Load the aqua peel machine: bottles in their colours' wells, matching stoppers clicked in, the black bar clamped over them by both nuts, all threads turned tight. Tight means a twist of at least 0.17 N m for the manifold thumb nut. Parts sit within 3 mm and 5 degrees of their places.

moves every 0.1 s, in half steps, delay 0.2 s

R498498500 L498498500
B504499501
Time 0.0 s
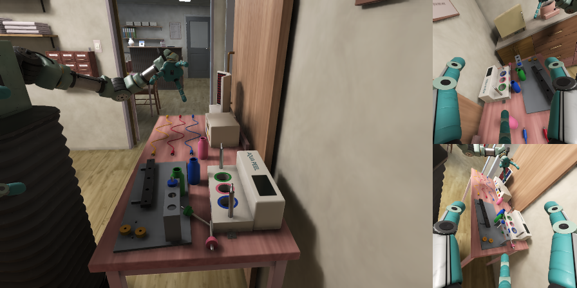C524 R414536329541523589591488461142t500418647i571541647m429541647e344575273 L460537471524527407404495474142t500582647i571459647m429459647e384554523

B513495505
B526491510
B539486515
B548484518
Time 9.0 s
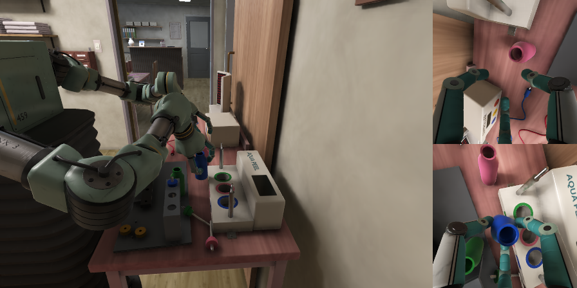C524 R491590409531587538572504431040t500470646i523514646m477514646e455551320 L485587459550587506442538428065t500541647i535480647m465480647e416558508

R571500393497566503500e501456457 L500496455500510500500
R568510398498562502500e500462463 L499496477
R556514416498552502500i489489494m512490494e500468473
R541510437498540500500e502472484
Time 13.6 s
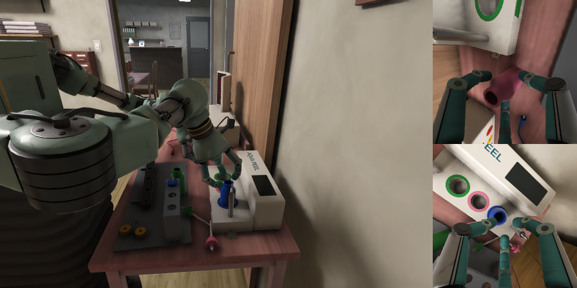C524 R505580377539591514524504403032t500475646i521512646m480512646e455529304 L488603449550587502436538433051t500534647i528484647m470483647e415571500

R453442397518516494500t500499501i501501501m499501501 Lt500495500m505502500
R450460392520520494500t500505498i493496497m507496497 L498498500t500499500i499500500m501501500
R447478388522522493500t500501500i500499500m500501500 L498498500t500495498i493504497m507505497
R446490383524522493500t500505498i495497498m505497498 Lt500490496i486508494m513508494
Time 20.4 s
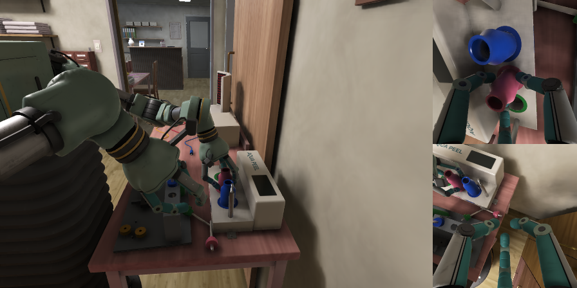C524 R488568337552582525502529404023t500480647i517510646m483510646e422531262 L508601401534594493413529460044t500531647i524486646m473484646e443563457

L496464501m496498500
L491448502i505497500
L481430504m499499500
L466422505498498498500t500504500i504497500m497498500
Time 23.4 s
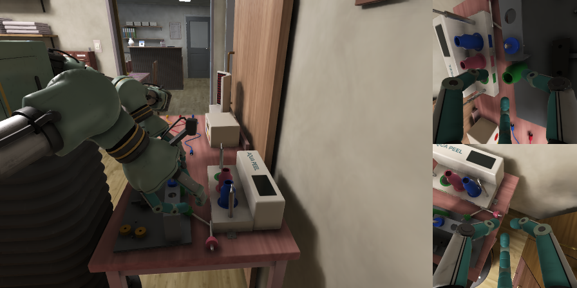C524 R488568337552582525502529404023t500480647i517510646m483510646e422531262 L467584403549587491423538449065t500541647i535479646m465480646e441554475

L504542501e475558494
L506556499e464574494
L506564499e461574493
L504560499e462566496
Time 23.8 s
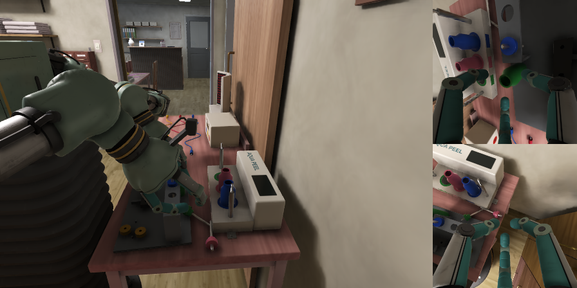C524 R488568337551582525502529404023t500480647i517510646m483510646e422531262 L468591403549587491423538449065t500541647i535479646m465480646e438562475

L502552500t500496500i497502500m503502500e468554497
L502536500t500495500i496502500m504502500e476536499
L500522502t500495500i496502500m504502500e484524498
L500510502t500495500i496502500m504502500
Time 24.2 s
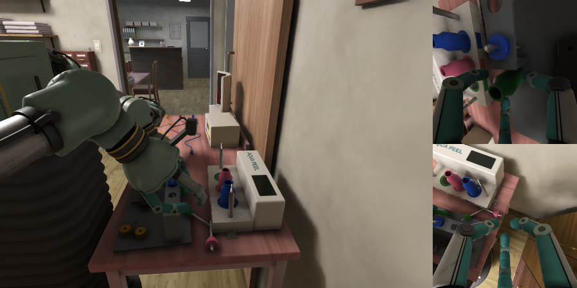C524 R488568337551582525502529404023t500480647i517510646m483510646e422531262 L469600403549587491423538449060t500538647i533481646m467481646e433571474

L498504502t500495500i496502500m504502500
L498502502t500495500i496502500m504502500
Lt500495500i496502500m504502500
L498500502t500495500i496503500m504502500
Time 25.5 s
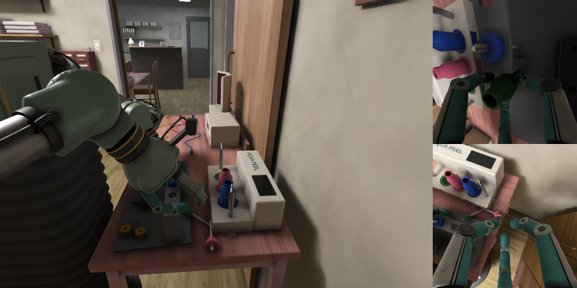C524 R488568337552582525501529404023t500480647i517510646m483510646e423532263 L469602403549587491423538449041t500527646i525486645m475485646e432573474

R514566522508550512500t500502499i498499499m502499499 L537446517500498500500
R517580526509562516500t500506498i493496497m507496497 L556438525500496500500i487506496
R518592529511572517500t500499501i500501501m499501501 L577436532500488502500
R522600532512578519500t500504499i495497498m505497498 L596444540500480502500
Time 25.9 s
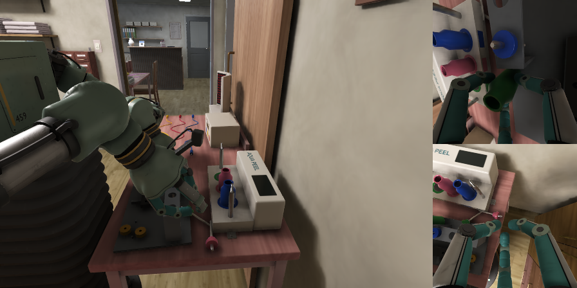C524 R490576339552584518480531407015t500484645i513508645m486508645e429537268 L473596404549587491423538449040t500527646i524486645m475485646e435567475

R520600531512578519500t500496502i504502503m496502503e559544577 L607460545501472504500e523464489
R520594531511572517500i504502502e555528574 L611478545501468504500
R515576524507560514500e546510560 L603496542499466504500i486505495m515510494
R511552517506544510500e535504547 L590508537499468504500
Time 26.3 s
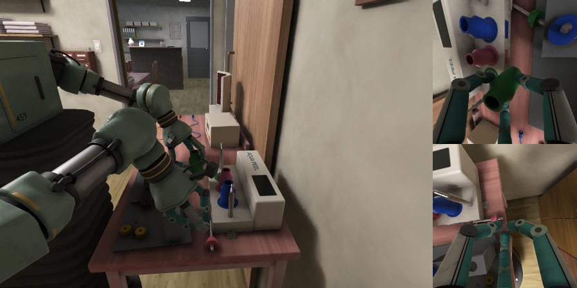C524 R493593343546589503441533426013t500485646i512507645m487507645e437544279 L488588411548588496428537441040t500527646i524486646m475485646e439560475

R506530510503526505500e521500527 L571514530500474502500
R501512506 L550514522500480502500
R497502503500504500500 L530510513
L515504507500494500500
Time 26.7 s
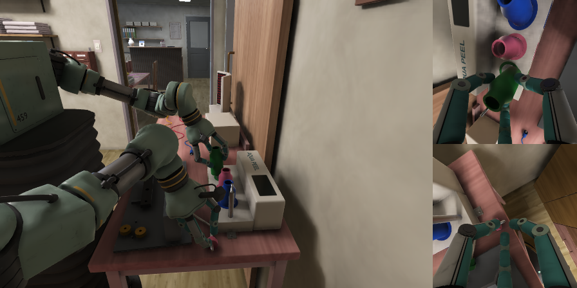C524 R495602346541591495424531443019t500482647i515509646m485509647e442544285 L503590416546589504438535430040t500527646i524486646m474485646e441559471

L503500503
hold
hold
hold
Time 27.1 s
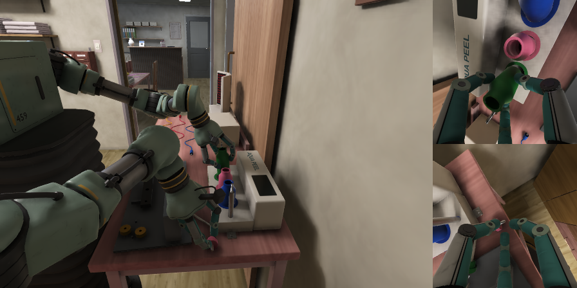C524 R495602346541591494423531444019t500482647i515509646m485509647e442544285 L506591418545589506441535427040t500527646i524486646m474485646e441559470

hold
L498498502502500502500
hold
L500502500503500507500
L498506500504500509500
L498512500504500511500
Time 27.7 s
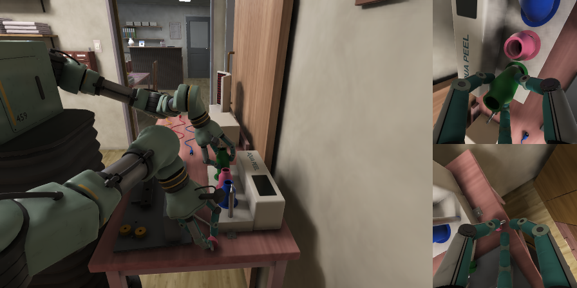C524 R495602346541591494423531444019t500482647i515509646m485509647e442544285 L506592418544590507440535428040t500527646i524486646m474485646e442559469

L498518500504500509500
L498524502503500507500
L498528500
L498528502
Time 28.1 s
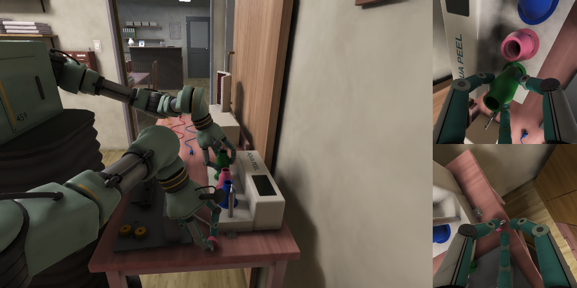C524 R495602346541591494423531444019t500482647i515509646m485509647e442544285 L506595417539592509439533428040t500527646i524486646m474485646e442558467

L498526502
L498520502
L498514502m517510493
L498508502
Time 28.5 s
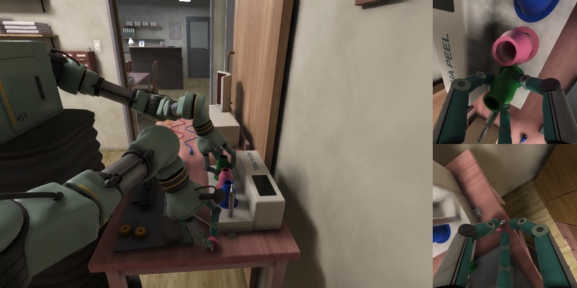C524 R495602346541591494423531444019t500482647i515509646m485509647e442544285 L506599417538592509438533428040t500527646i524486646m474485646e441561466

hold
hold
hold
hold
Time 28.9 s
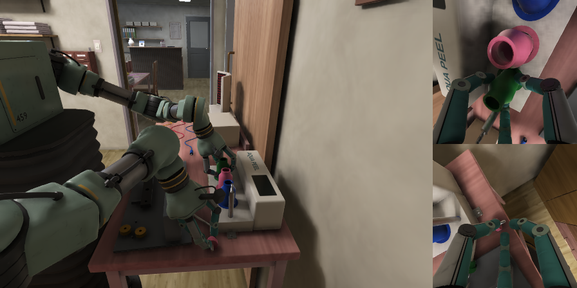C524 R495602346541591494423531444019t500482647i515509646m485509647e442544285 L506601418538592509438533428040t500527646i524486646m474485646e441562466

R500502502501500504500 Lt500494498i493503498m509505497
R504506501501500506500e506496508 L498494502t500501500i499500500m501500500
R506516501501500513500e511492513 Lt500502500i501499500m499499500
R510524500500502516500e514492518 L498492502t500503500i502499500m498499500
R510530500502502519500 L496488501t500503500i503498500m497498500
R510534500502502517500 L496478501t500506500i505497500m495497500
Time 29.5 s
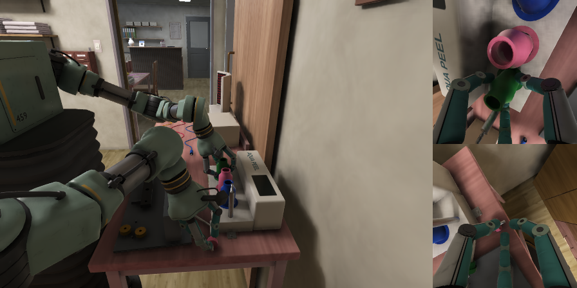C524 R496604346537593495422528444019t500482647i515509646m485509647e443543286 L507601418538592509438533428044t500529646i525485646m472484647e441562466

R508534502501500513500 L494460501t500506500i505498500m497498500
R504530501 L491442502t500496500i497503500m504502500
R502522500 L485426511t500489500i491506500m510506500
R500514500t500505500i497498500m504498500 L476418525t500489500m510506500
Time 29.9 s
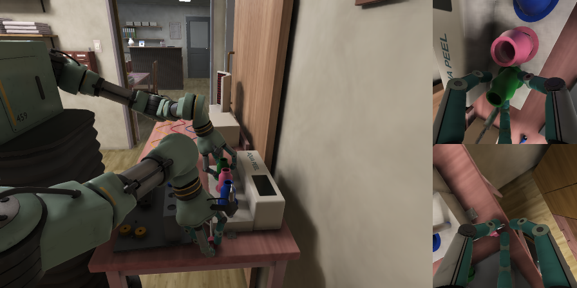C524 R497610346528596495419521445019t500482647i515509646m485509647e444545289 L506597418538592509438533428054t500535646i530482646m468482647e442559467

Rt500506500i496498500m505497500 L463422547500502500500t500489500i490505500m511506500
R500502502t500506500i496498500m505497500 L452432569498504498500t500499500i498501500m503501499
Rt500506500i496498500m505497500 L442442592497512493500t500495498i494504497m507504497
R497498503t500501499i496498500m501499499 L435450606496522491500t500499500i499501500m502501500e442498620
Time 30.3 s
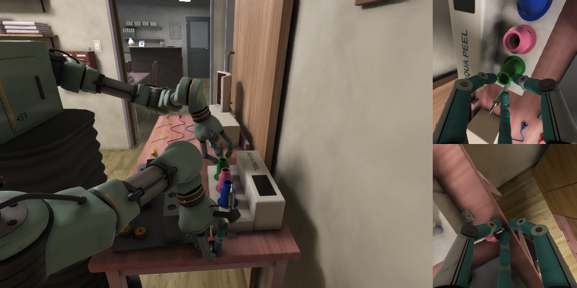C524 R498613345528596495419521445012t500487647i513507647m488507647e444546289 L503585421539592509438533429028t500521646i519489646m480489647e443552475

Rt500500499i496497500 L432454612497530487500t500497499i497502499m504502499e424512626
Ri495497500 L430458611495536485500t500495499i494503498m506504498e409522623
Ri495497500 L432458610496538483500t500502501i501499501m499499501e398524616
Rt500502499i498499499m502499499 L435458606496540483500t500499500i499501500m501501500
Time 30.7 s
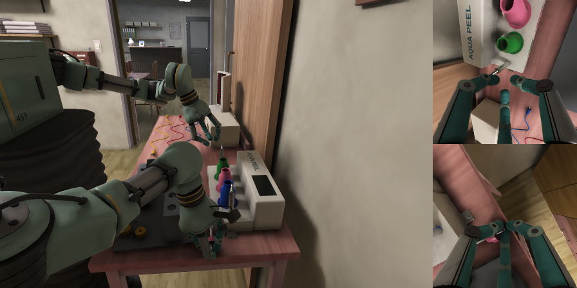C524 R498613346528596495419521445007t500488647i508505647m489507647e444546289 L493577438544590502432535436021t500519645i516491645m484491645e432552495

Rt500505498i496498497m507496497 L438460601496538483500t500501501i502499502m498499502
Rt500507497i494497495m509494495 L444464592497534485500t500499500i499501500m501501500
L456472570499526487500t500496499i495503498m506503498
Rt500506497i494497496 L469480546500518492500t500500501i499500500m501500500
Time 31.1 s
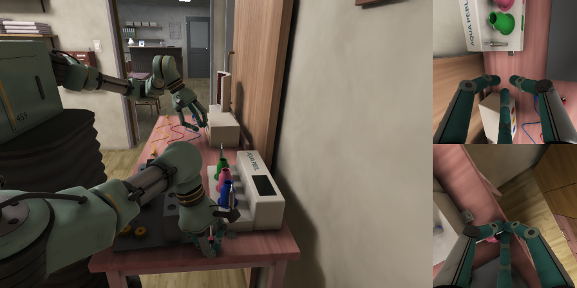C524 R498613346528596495419521445003t500489646i505503646m490506646e444546289 L483571454552585489423541450019t500518646i515491646m485491646e414554512

Ri495497497 L482488525499510496500t500497499i496502499m504502499
Lt500502501i503498502m496498502
hold
hold
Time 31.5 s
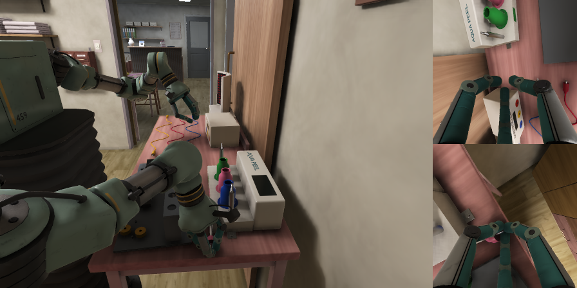C524 R498613346528596495419521445002t500489646i504503645m490506646e444546290 L478568462555582483421544458013t500516646i512493645m488493645e405554518

hold
hold
hold
L498498498
L499498496
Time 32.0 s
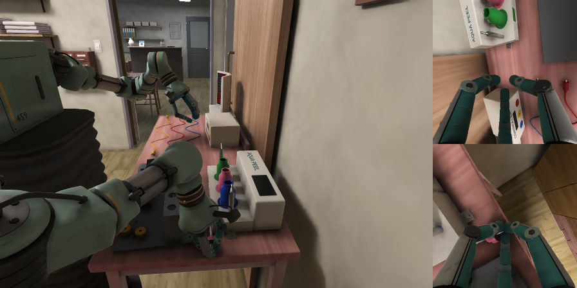C524 R498613346528596495419521445002t500489646i504503645m490506646e444546290 L478568462554582483421544458019t500518646i515491646m484491647e405554518

hold
hold
hold
R498492500 L496498509
R496486499 L495496521e487508505
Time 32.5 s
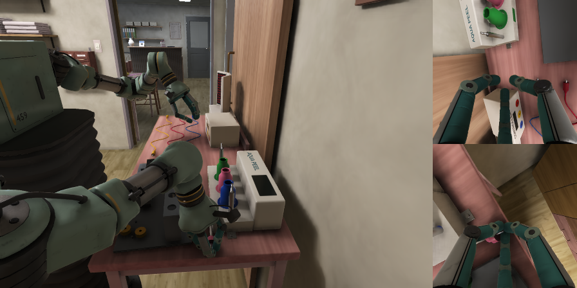C524 R498613346528596495419521445002t500489646i504503645m490506646e444546290 L478568462554582483421544458020t500518646i515491646m484491647e406554518

R488472497t500506497i496498498m508494495 L494498538
R480458500 L494496546
R473438502 L494498546
R471420510 L495496540
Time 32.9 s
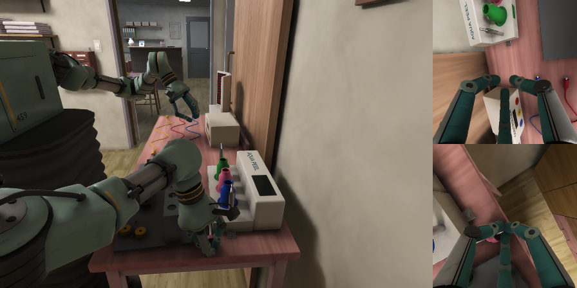C524 R497610346528596495419521445002t500490646i505503645m491506646e444545289 L478568466554582482421544458020t500518646i515491646m484491647e402554520

R477402521496498499500 L496498526
R488390534491494496500
R500380545480486489500
R507378553467480482500e553380575
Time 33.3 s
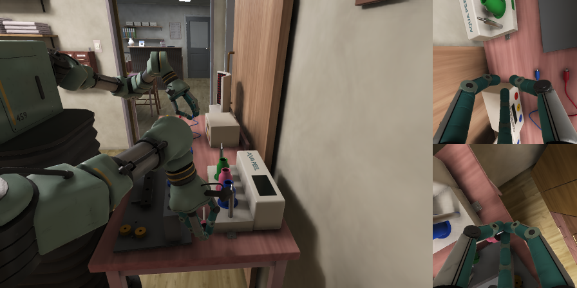C524 R493596349529596494420521444002t500490646i505503645m491507646e446536288 L478568472554582482421544458020t500518646i515491646m484491647e398553522

R510376558452470475500e553344602
R512378558441466470500e544322623
R512384556437462469500e526320637
R512392554437464469500e510338646 L496496499
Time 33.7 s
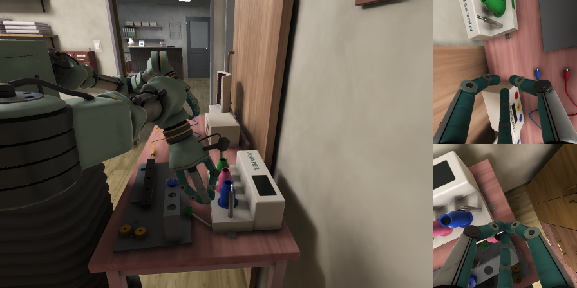C524 R495577357541589479431515429002t500490646i505503645m491507646e454514302 L478568472554582483421544458020t500518646i515491646m484491647e398553522

R517408561438462467500
R520428574436462467500
R524456592436460467500
R530480605434460467500
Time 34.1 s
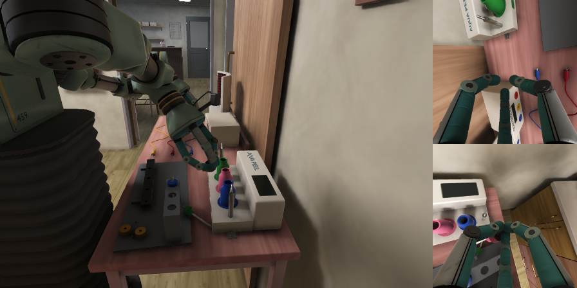C524 R498561366562569462449498414002t500490646i505503645m491507646e455491325 L477568472554582483421544458020t500518646i515491646m484491647e398553522

R533500616434460467500
R535512619434458465500
R534516614440460468500
R529518601445464471500
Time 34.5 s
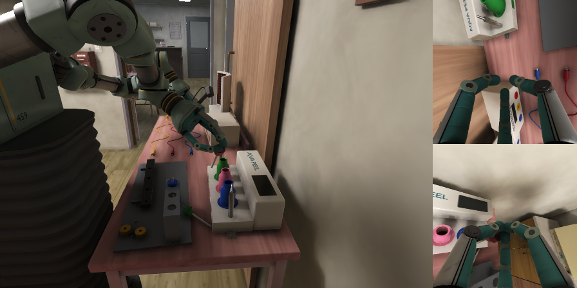C524 R505559384581540457466473410002t500490646i505503645m491507646e453489356 L478568472554582483421544458020t500518646i515491646m484491647e399553522

R521516579458472478500
R514512554469480483500
R507504530484488490500
hold
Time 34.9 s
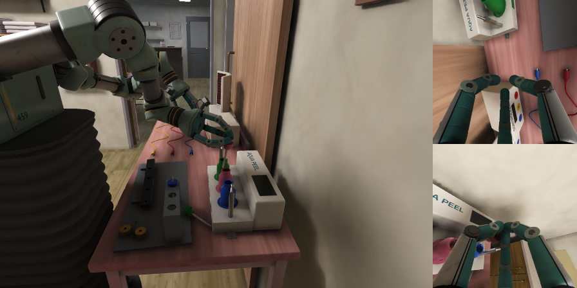C524 R509561399592517464476453415002t500490646i505503645m491507646e448496376 L478568472554582483421544458020t500518646i515491646m484491647e399553522

hold
R498498498
Rt501507497i496498498m507493495
hold
hold
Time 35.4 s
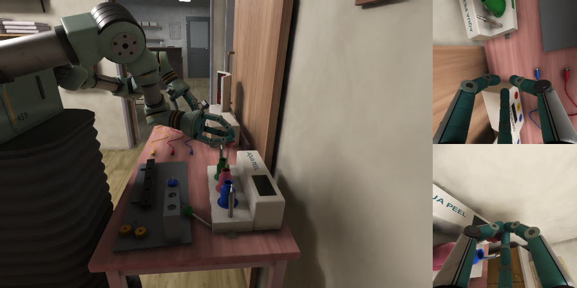C524 R510561401593514466477451416002t500490646i505503645m491507646e447497378 L478568472554582483421544458020t500518646i515491646m484491647e399553522

hold
R497496495
hold
R499496496
hold
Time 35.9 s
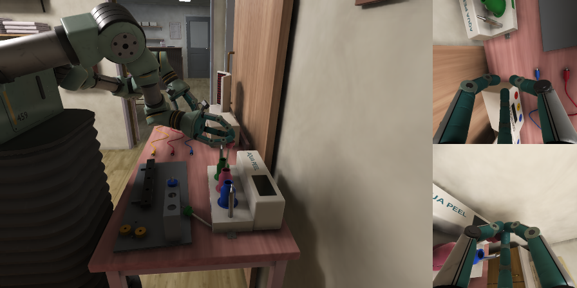C524 R510561401593514466477451416002t500490646i505503646m491507646e447497378 L478568472554582483421544458020t500518646i515491646m484491647e399553522

hold
hold
R498500498500502500500
R500506500500504500500
R500518502502506502500
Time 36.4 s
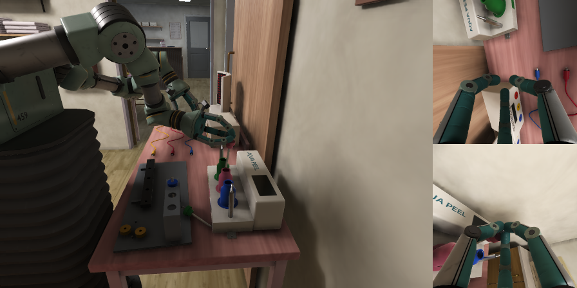C524 R510561400593514466477451416002t500490646i505503646m491507646e447497378 L478568472554582483421544458020t500518646i515491646m484491647e399553522

R499532504503508505500
R495548503
R491558504503504505500
R489564504503502505500
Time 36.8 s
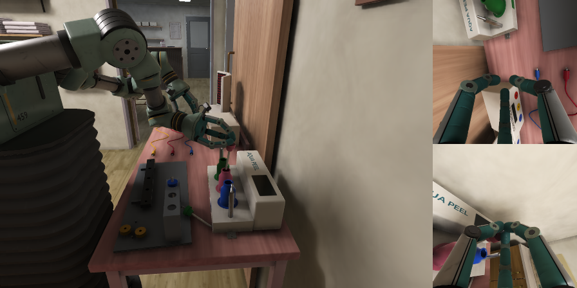C524 R510566401591516463475451417002t500490646i505503646m491507646e448501380 L478568472554582483421544458020t500518646i515491646m484491647e399553522

R487564503
R489558502
R492550500502500502500
R494536499501500504500
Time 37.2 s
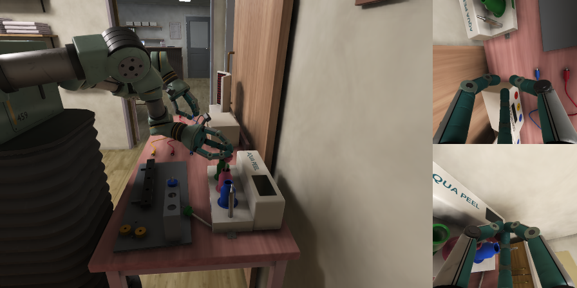C524 R509577402591519462475452416002t500490646i505503646m491507646e448509382 L478568472554582483421544458020t500518646i515491646m484491647e399553522

R497526497503500507500t501505497i497499498m506494496
R497514497505500513500t500502499i499499499m502498499
R499504496509500523500t500499500i501500500m499500500
R499498496517500541500t500498500i502501500m498501500
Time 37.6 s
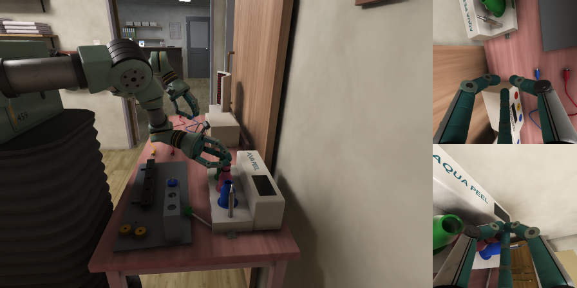C524 R509582402590522462476452416003t500489646i505503645m490507646e449513382 L478568472554582483421544458020t500518646i515491646m484491647e399553522

R501494494525500555500t500497500i503502500m497501500
R501492494530500568500t500496500i504502500m497502500
R501490494532500575500t500497500i505503500
R501488494533500579500i506503501m499500500
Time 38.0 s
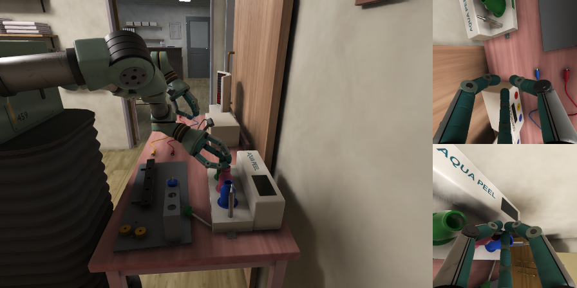C524 R508583402581548466488456411009t500486646i508504645m487508646e454508369 L478568472554582482421544458020t500518646i515491646m484491647e399553522

R503488495535500580500t500499500i505503501
R503490495536500578500
R503492495535498573500
R503496495530498568500
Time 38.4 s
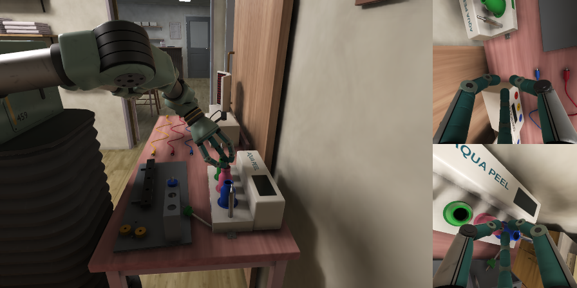C524 R508583401551583477503472404016t500484646i513508646m486509646e458507352 L478568472554582483421544458020t500518646i515491646m484491647e399553522

R503498495526498559500t500504500i497498500m503498500
R501498496520500546500i496498500m504497500
R498498498514500530500t500505500i496498500
R497498497t500505500i496498500m504497500
